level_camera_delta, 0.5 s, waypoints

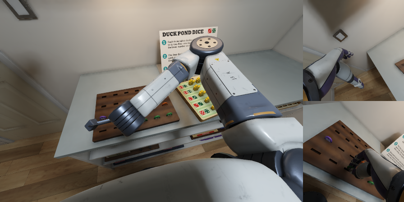R -103 427 228, 0 100 0, -25 0 97, 1, tips 15 38 124, 23 55 125, 7 54 126, -10 40 59, -21 40 54. L -509 69 367, 0 100 0, 25 0 -97, 96, tips 15 12 123, 21 -106 124, 4 -106 125, -13 -107 122, -28 -104 102. Base. Head -15 51. Camera 1286, 0 78 63, 100 0 0

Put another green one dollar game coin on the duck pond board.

R560451562500498500499t501514495i499494498m499492496r499501497l500502497 L500500500 B500500500
